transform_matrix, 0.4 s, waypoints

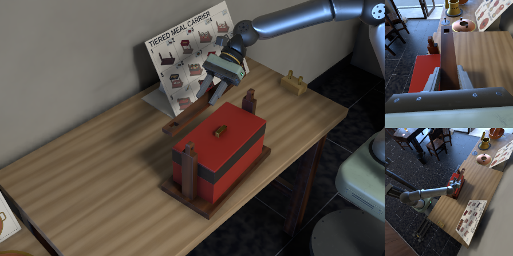R 445 500 1046, -11 82 -56, 99 14 0, 35. Base. Camera -253 1242 1849, 53 -52 -67, -69 -72 1
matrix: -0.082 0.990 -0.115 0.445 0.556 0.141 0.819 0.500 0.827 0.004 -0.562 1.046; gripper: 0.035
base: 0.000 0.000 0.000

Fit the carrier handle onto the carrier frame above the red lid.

matrix: -0.082 0.990 -0.115 0.386 0.555 0.141 0.820 0.499 0.828 0.003 -0.561 1.048; gripper: 0.000
base: 0.000 0.001 0.000
